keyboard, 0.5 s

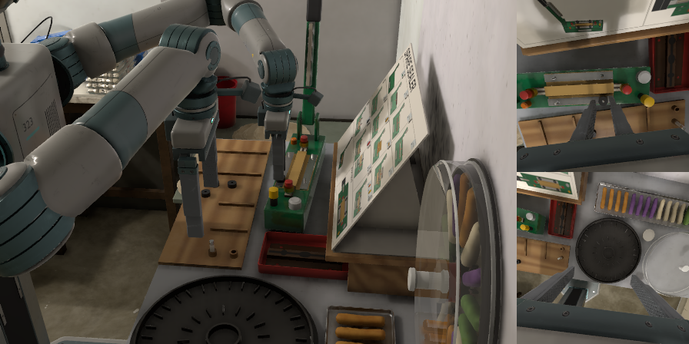R -106 578 830, 0 100 0, -10 0 -99, 128. L 25 776 1241, 0 100 0, -13 0 -99, 30. Base. Camera 870, -2 53 85, 100 3 0

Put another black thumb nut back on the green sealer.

L> a84 r2 w49 q21
